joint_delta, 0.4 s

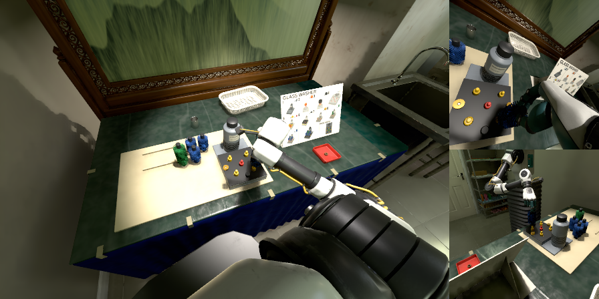R joints -10 48 129 15 -90 65, 379 -415 214, 0 0 -100, 76 -65 0, 13, tips 15 31 124, 24 59 126, 7 61 125, -10 43 56, -22 42 51. Torso joints 396. Base. Head -32 49. Camera 62 -46 745, 55 -34 -76, -52 -85 0

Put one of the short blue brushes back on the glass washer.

R511483496492493485487t502519494i498490497m500491496r500500500l500500500 B500500500 E501500
